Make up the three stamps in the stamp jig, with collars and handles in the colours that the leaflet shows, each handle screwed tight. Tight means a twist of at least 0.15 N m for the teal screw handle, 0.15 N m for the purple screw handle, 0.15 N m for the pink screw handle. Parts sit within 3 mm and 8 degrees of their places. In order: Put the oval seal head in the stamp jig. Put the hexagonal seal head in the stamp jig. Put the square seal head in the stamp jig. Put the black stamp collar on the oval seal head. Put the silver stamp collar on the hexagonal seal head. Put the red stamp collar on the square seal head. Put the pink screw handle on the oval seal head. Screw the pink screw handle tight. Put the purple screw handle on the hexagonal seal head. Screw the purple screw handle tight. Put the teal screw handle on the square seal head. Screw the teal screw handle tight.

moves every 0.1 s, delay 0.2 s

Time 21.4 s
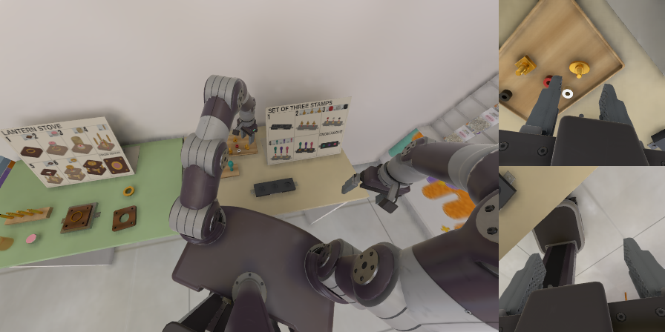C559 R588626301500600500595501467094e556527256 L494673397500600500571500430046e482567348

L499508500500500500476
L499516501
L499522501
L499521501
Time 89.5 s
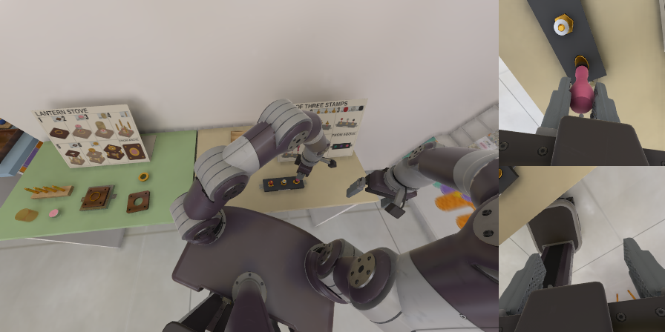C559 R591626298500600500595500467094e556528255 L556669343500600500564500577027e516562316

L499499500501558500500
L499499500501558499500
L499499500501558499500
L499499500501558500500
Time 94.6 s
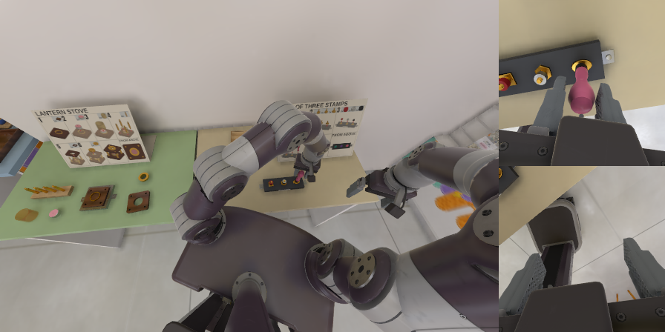C559 R591626298500600500595500467094e556528255 L556669343500600500599500483037e516562316

L499499499499442499500
L498499499499442499500
L499499500499442500500
L499499500500442500500
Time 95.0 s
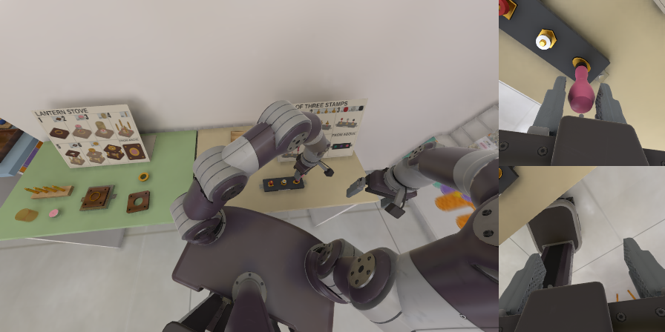C559 R591626298500600500595500467094e556528255 L556669343500600500575500566037e515562316

L499499499500444500500
Re500501500 L499499499500455500500e502497501
L499499499500470500484
L499499499500495499500
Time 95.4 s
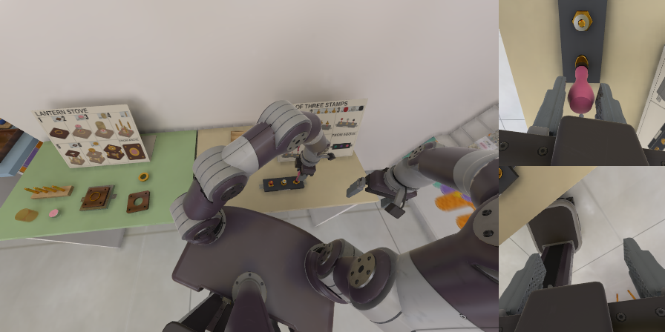C559 R591627298500600500595500467094e556528255 L556669343500600500488500599037e516562316

L499500500500520499500
L499500500500540500500
L499500499501553500500
L499500499501558500493
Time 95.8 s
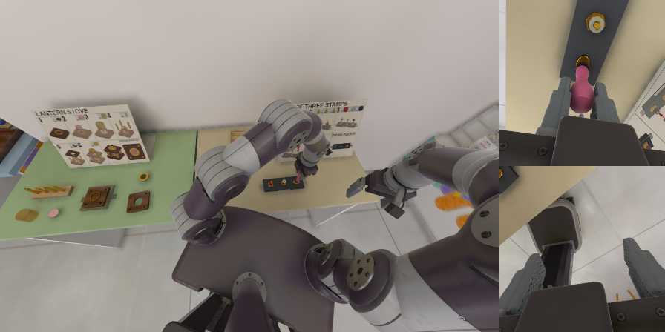C559 R591627298500600500595500467094e556529255 L556670343501600500493500600027e516562316

L499500500501558500504
L499500500501558500500
L499500500501558500500
L499500500501558500500
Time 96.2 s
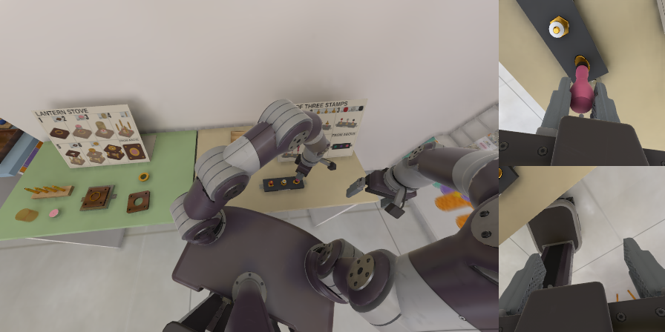C559 R591627299500600500595500467094e556529255 L556670343500600500564500577027e516562316

L499500500501558499500
L499500500501558499500
L500500500501558500500
L500500500501558500500
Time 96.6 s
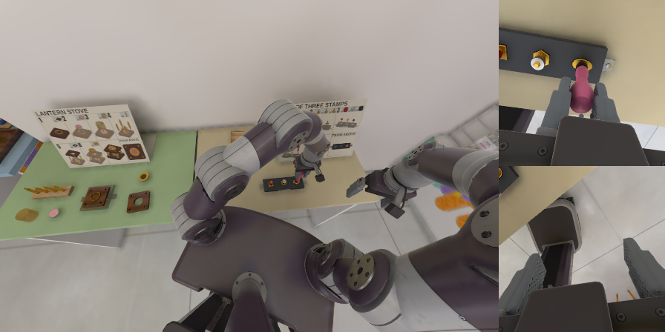C559 R591627298500600500595500467094e556529255 L556670343500600500599500487027e516562316

L499500500501558500500
L499500499501558499500
L499500499501558500500
L499500499501558500500
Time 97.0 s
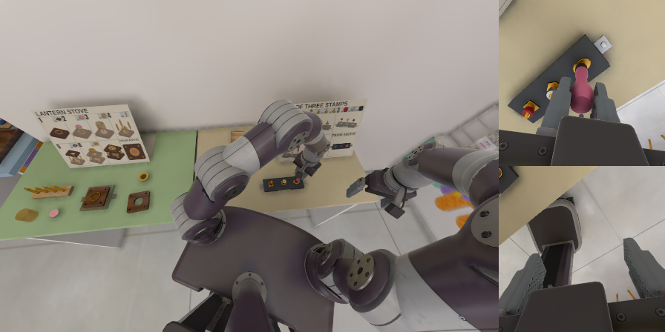C559 R591627298500600500595500467094e556529255 L556670343500600500561500421027e516562316

L499500499501558500500
L499500500501558500500
L499500500501558500500
L499500500501558500500
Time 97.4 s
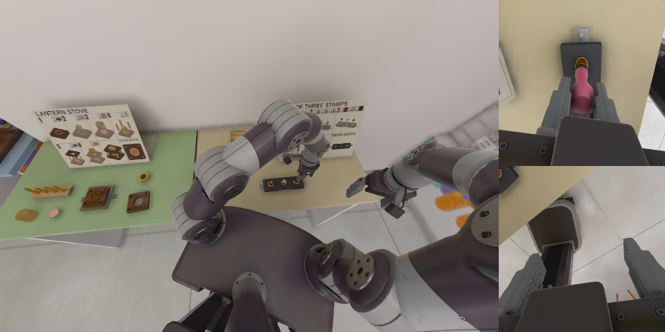C559 R591627298500600500595500467094e556529255 L556670343501600500467500406027e516562316

L499500500502558500500
L499500500502558500500
L499500500501558500500
L500500500501558499500
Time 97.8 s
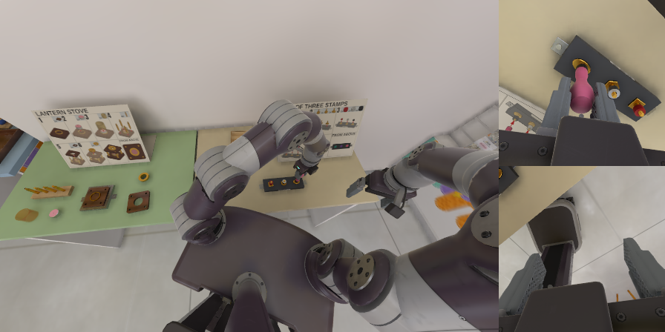C559 R591627298500600500595500467094e556529255 L556670343500600500410500456027e516562316

L500500500501556499500
L500500500501546499500
L499500500500533499500
L499499499500518499500
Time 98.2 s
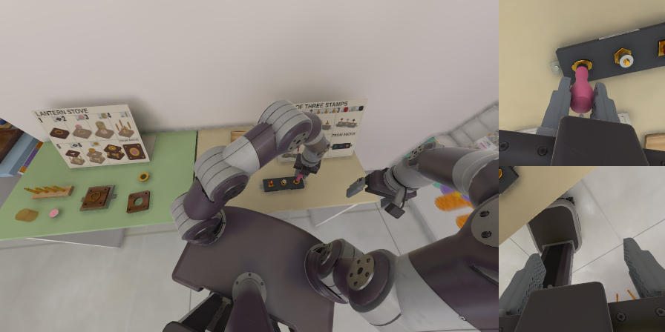C559 R591627298500600500595500467094e556529255 L556670343500600500409500541027e516562316

hold
hold
hold
L499499499499487500514
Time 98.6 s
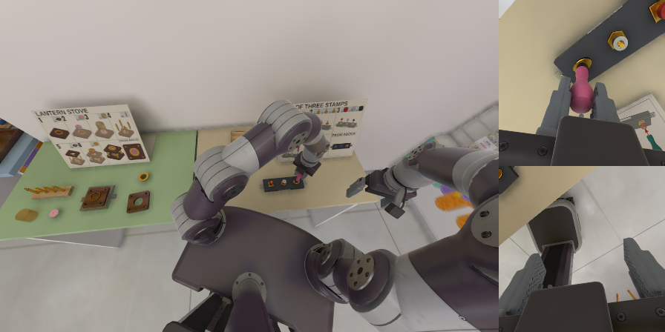C559 R591627298500600500595500467094e556529255 L556670343500600500426500568027e516562316

L499499499499473500510
L499499500500459500500
L499499500500448500500
L499500499499443499500
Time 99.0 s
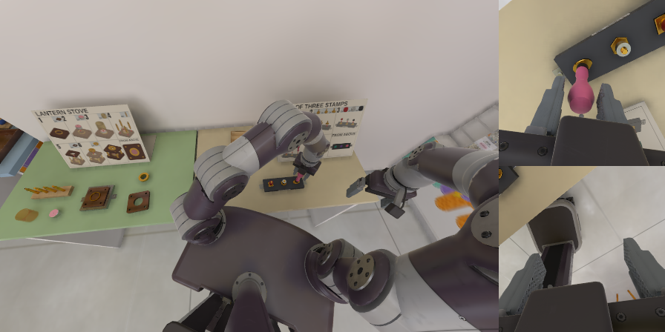C559 R591627298500600500595500467094e556529255 L556670343500600500414500551037e516562316

L499500499499442499500
L499499500499442500500
L499499500499442500500
L499499499500442500500
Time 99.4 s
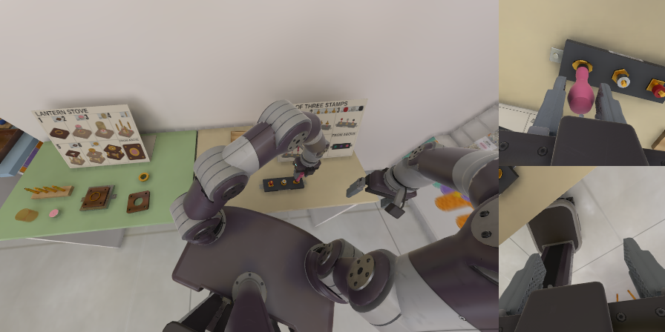C559 R591627298500600500595500467094e556529255 L556670343501600500408501460037e516562316

L499499499500442500500
L499499499499442500500
L499499499499442500500
L499499500499442500500
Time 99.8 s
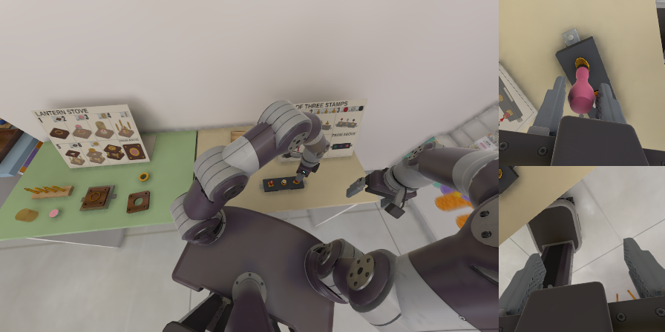C559 R591627298500600500595500467094e556529255 L556670343501600500474501404037e516562316

L499499500499442499500
L498499499499442499500
L498499499499442500500
L499499499499442500500
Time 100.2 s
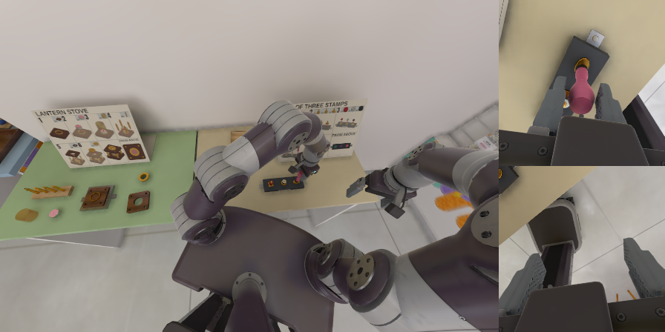C559 R591627298500600500595500467094e556529255 L556670343501600500558500419037e516562316

L499499499499442500500
L499499500499442500500
L499499500500442500500
L499499499500442500500
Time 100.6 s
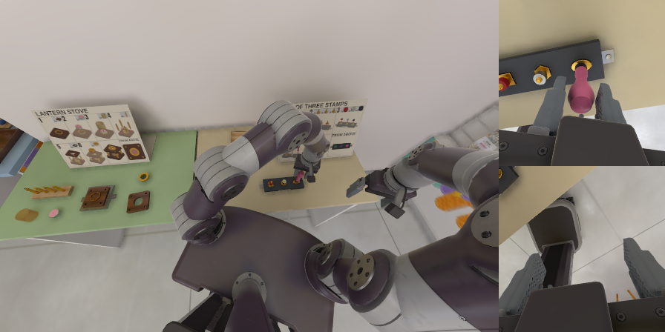C559 R591627298500600500595500467094e556529255 L556670343500600500600500495037e516562316

L499499499500442499500
L499500499500442499500
L498500499499442499500
L498499499499442500500
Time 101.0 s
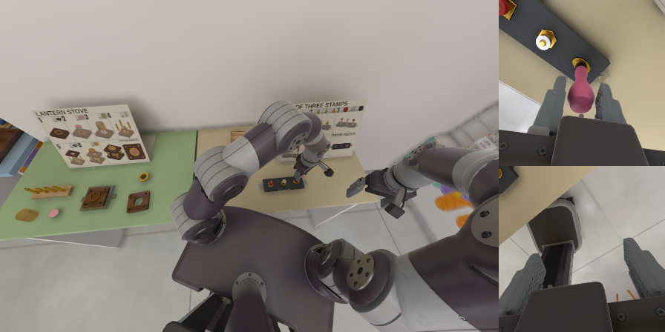C559 R591627298500600500595500467094e556529255 L556670343500600500575500566037e516562316

L499499500499444500500
L499499500500455500500
L499499499500470500484
L499499499500495500500
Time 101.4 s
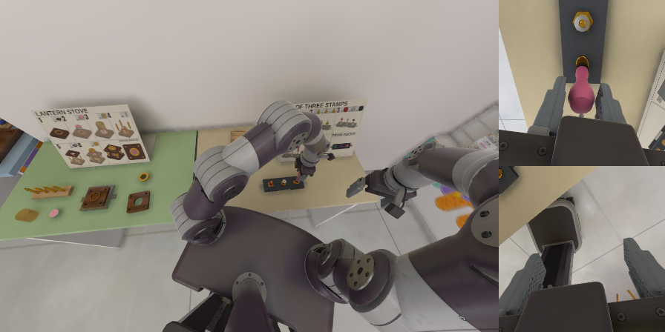C559 R591627298500600500595500467094e556529255 L556670343500600500496500600037e516562316

L499499499500519500500
L499499499501539500500
L499499499501552499493
L499499499500557500504
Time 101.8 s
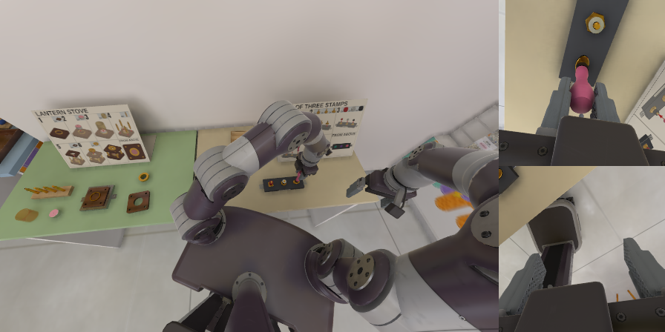C559 R591627298500600500595500467094e556529255 L556670343500600500493500600027e516562316

L499499500500557500500
L499499500501557500500
L499499500501557500500
L499499500501557500500
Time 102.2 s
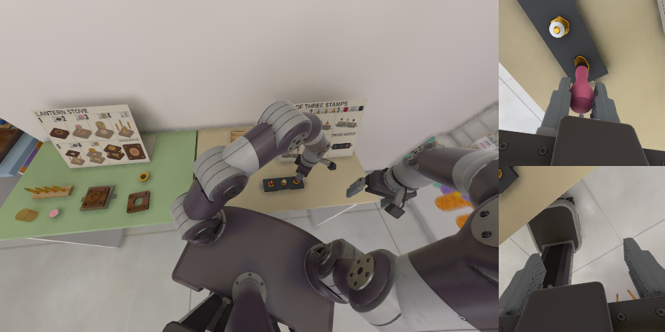C559 R591627298500600500595500467094e556529255 L556670343500600500571500571027e516562316

L499499500501557500500
L499499500501557499500
L499499499501557500500
L499499499501557500500
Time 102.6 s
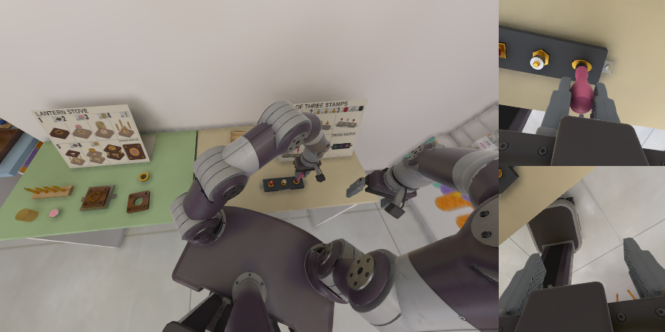C559 R591627298500600500595500467094e556529255 L556670343500600500600500491027e516562316

L499500499500557500500
L499500500500556500500
L499499499501557500500
L499499499501557500500
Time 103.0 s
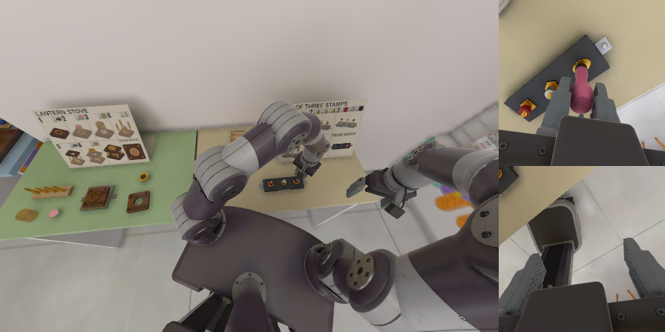C559 R591627298500600500595500467094e556529255 L556670343500600500565500424027e516563316

L499500500501557500500
L499500500501557500500
L499499500501557500500
Re500501500 L499499500502557499500e502497501
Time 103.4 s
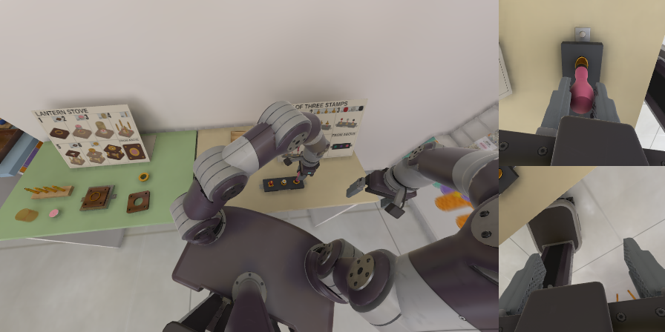C559 R591627298500600500595500467094e556529255 L556670343500600499473499404027e516563316

L499500500502557499500
L499500500501557500500
L499500500501557500500
L499500500501557499500
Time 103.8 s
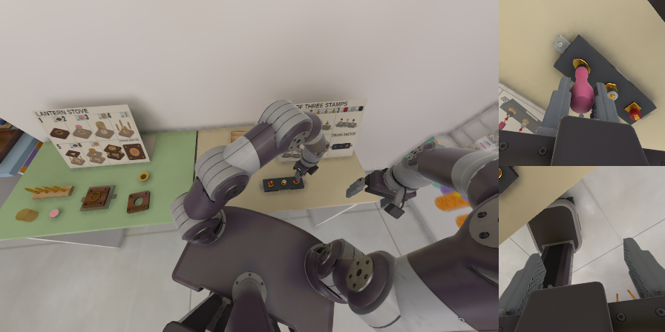C559 R591627298500600500595500467094e556529255 L556670343500600500409500459027e516562317

L499500499501555499500
L499499499501546500500
L499499499501536500500
L499499499500525500500
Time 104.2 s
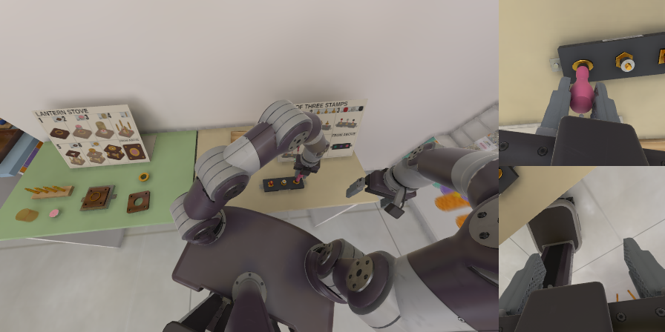C559 R591627298500600500595500467094e556529255 L556670343500600500408500539028e516562316

L499499500500515500500
L499499500500508500500
hold
hold
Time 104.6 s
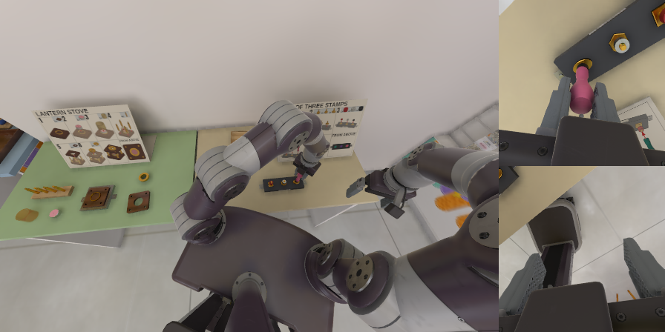C559 R591627298500600500595500467094e556529255 L556670343500600500425500566027e516562316

L499499499500500500515
L499499499500500500513
hold
hold
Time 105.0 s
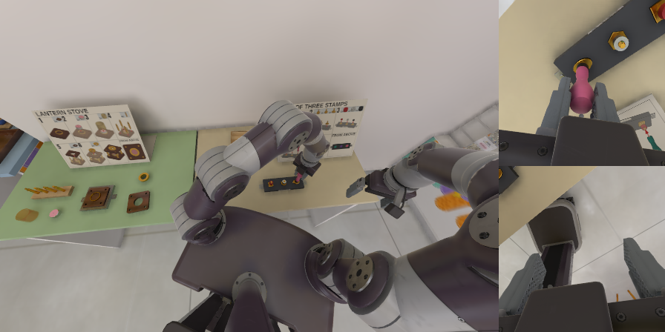C559 R591627298500600500595500467094e555529255 L556670343500600500426500567041e516562316

L499498500
L499491500
L498482499
L494469500500497499500
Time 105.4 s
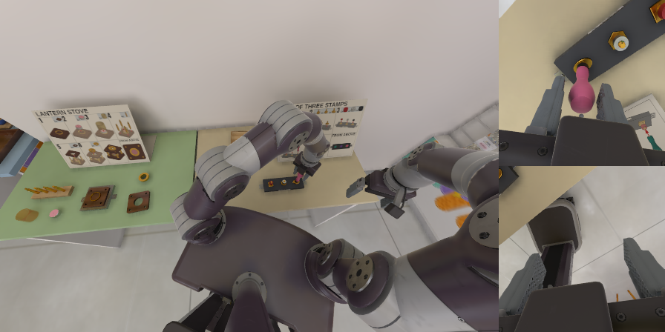C559 R591627298500600500595500467094e555529255 L556670343500600500426500567040e516562316

L488460501500491500500
L473466505500476500500
L457479510499462500500
L447491513499454500500
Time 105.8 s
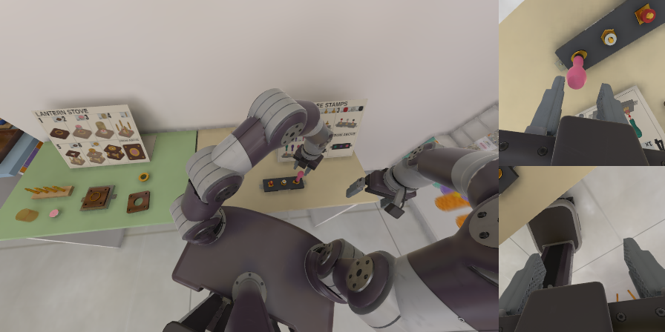C559 R591627298500600500595500467094e555529255 L552656344501600501419501559040e511554314

L443497513499451501500
L442500513499449501500
L443500513499449501503
L443500513499449501500
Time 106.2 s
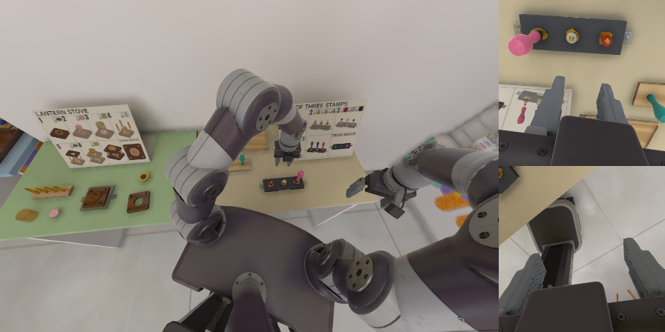C559 R591627298500600500595500467094e556529255 L530653349502600500400502493040e497546314

L443500513500449501500
L443500513500449502500
L443500513499449502500
L442500513499449501500
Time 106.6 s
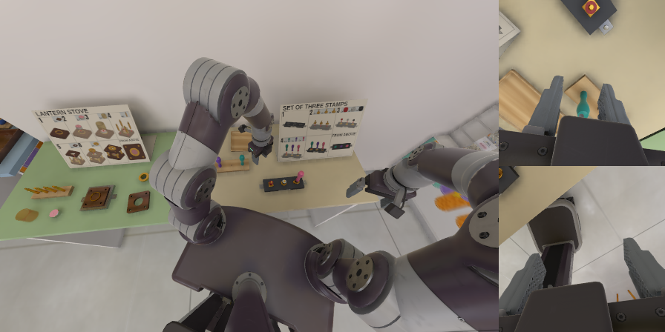C559 R591627298500600500595500467094e556529255 L503653355502600500442501419043e482541317

L442500513500449501500
L443500512500449501500
L444501512499450501500
L448508511499453501500
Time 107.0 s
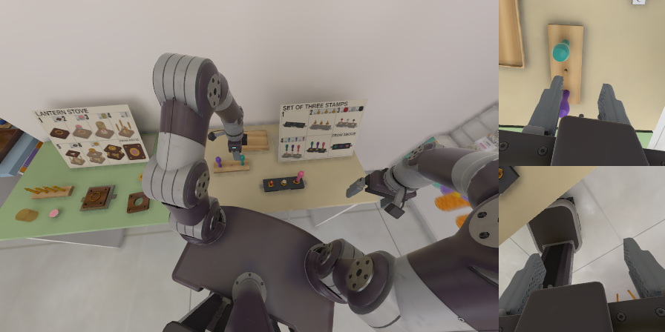C559 R591627298500600500595500467094e556529255 L481653360502600500506500400043e473540318

L454516510500459502500
L469525507500473502500
L483530503500486501500
L493525501501493501500
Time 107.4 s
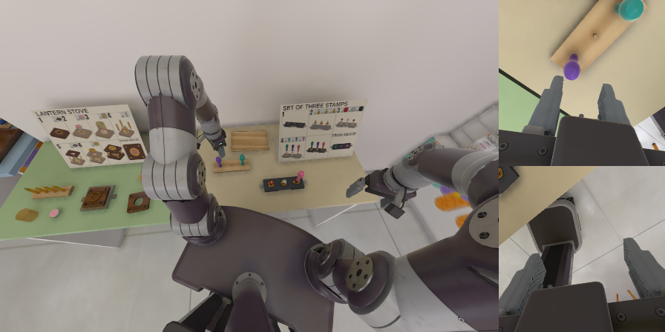C559 R591627298500600500595500467094e556529255 L460660365502600499567499426043e462545326

L498516500
L499507499
hold
hold
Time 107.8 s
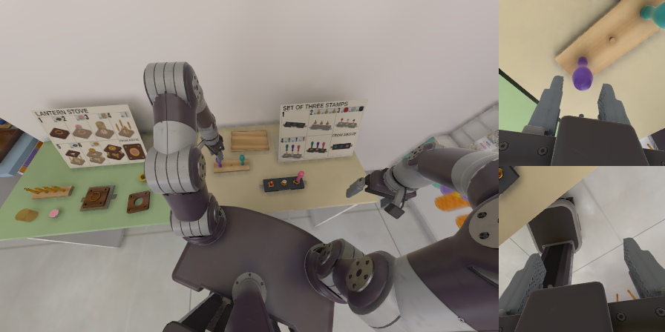C559 R591627298500600500595500467094e556529255 L458668366501600500571499430043e460550331

hold
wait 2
L501500499
L502500500
L501499500
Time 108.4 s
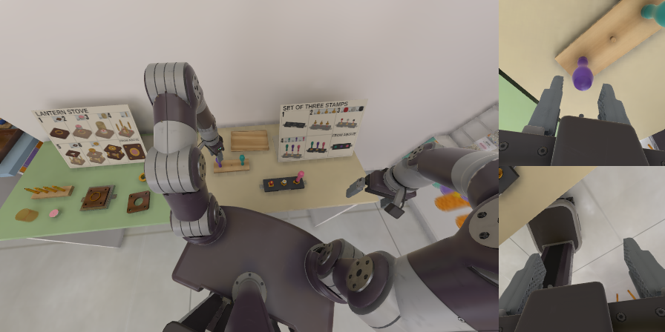C559 R591627298500600500595500467094e556529255 L458668365501600500571500430043e460550331

hold
hold
hold
L500505499
L500511499
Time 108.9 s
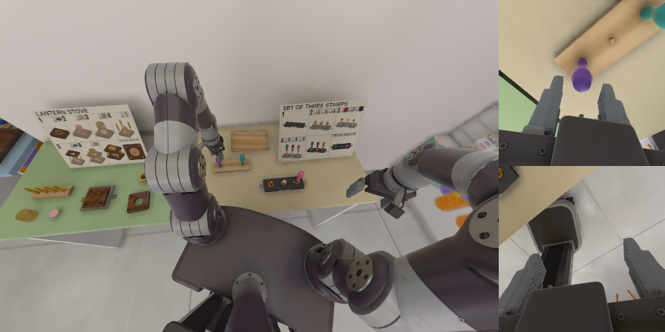C559 R591627298500600500595500467094e556529255 L458668366501600500571500430043e461550331

L500517499500500501500
L500519499
L500515499500500500500
L500509499
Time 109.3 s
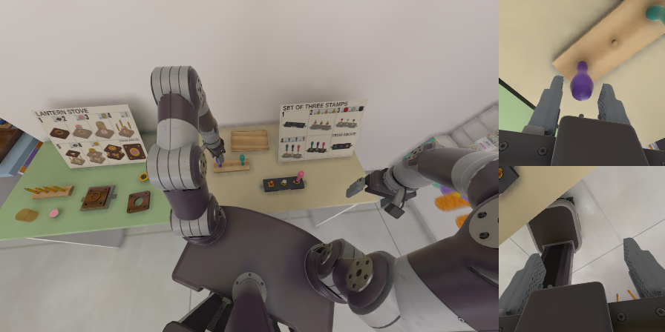C559 R591627298500600500595500467094e556529255 L458675366500600500571500430043e461555335

L500504499
L500501499500500500478
hold
hold
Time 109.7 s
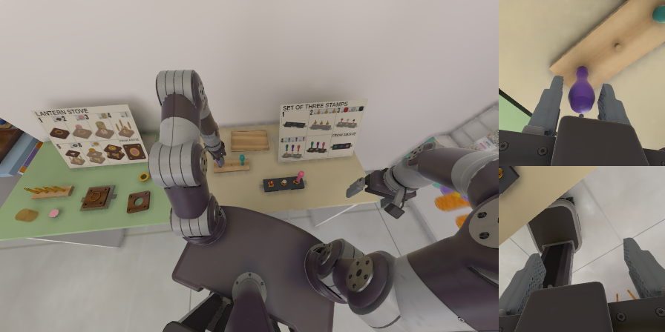C559 R591627298500600500595500467094e556529255 L458678366500600500571500430028e460557337

hold
L500498499500500500493
L500491499500500500504
L501482498500499500500
L508472496500492500500
L518466493500483500500
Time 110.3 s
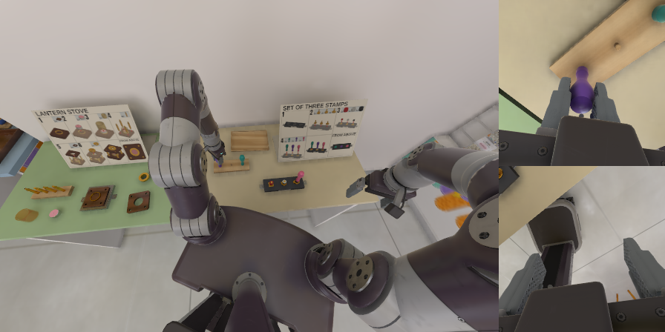C559 R591627298500600500595500467094e556529255 L458675365500600500572500430027e461554334

L534474488500469499500
L546486485499457499500
L552494483499451499500
L553498483499450498500
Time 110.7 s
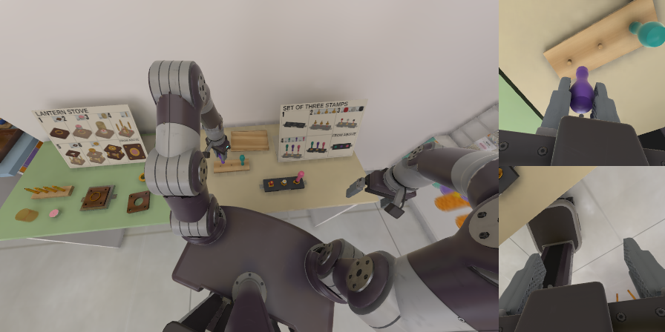C559 R591627298500600500595500467094e556529255 L469664362499600501592501460027e469546326

L553500482500449498500
L552500482500449498500
L552500482499450498500
L553500482499450498500
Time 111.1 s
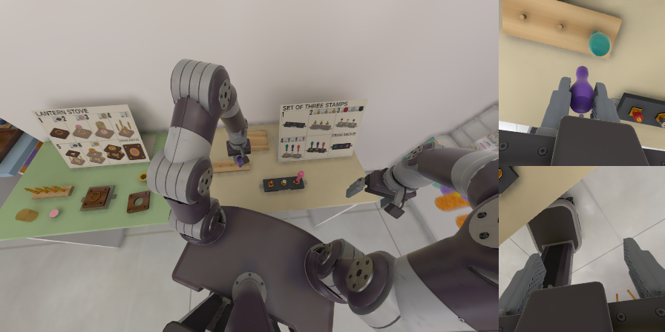C559 R591627298500600500595500467094e556529255 L489663356499600500597501525027e478545323

L553500482500449498500
L553499482500449498500
L552499483499450498500
L550500483499451498500
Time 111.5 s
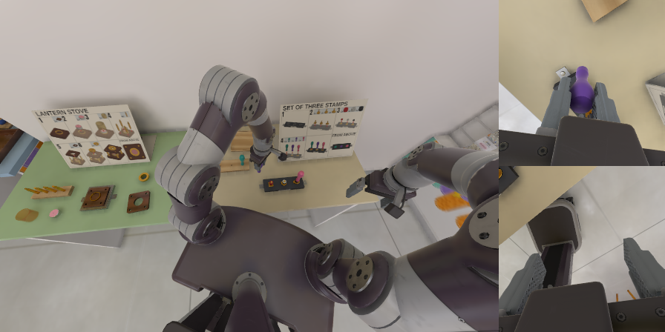C559 R591627298500600500595500467094e556529255 L514663349499600500543500590027e494547318

L544502485500457498500
L536505488500465499500
L522507492500478499500
L510508496500490499500
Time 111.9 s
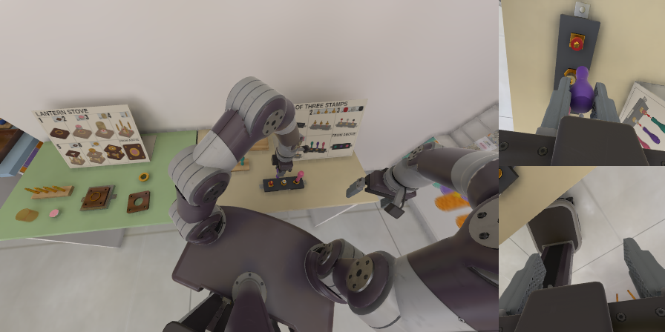C559 R591627298500600500595500467094e555529255 L535663342499600500477500597027e504551315

L502505499
L499502499
hold
hold
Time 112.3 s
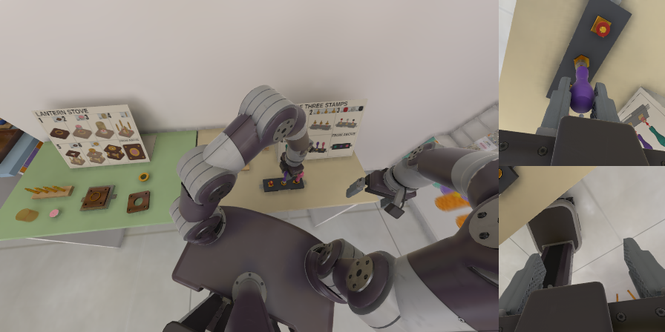C559 R591627298500600500595500467094e555529255 L539666341500600500463500593027e506553315

hold
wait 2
L498499500
hold
hold
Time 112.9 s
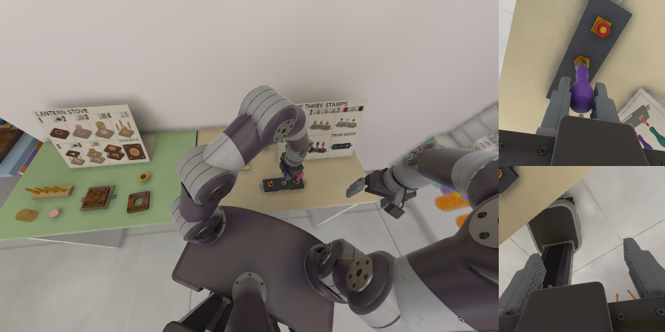C559 R591627298500600500595500467094e556529255 L539667341500600500463500593027e506553315

hold
L500500499
L500503499
L501504499
L501504499
L500503500
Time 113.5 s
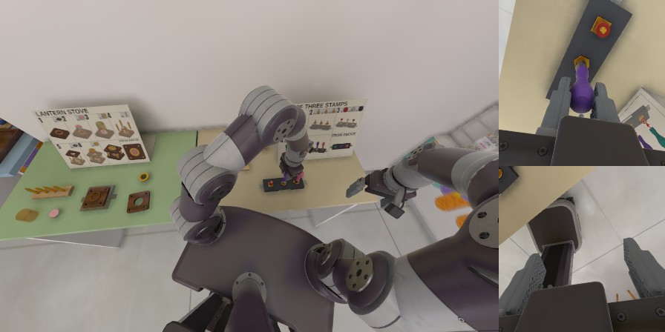C559 R591627298500600500595500467094e556529255 L539668341500600500463500593027e507554315

L499502500
L499502499
L499502499
hold
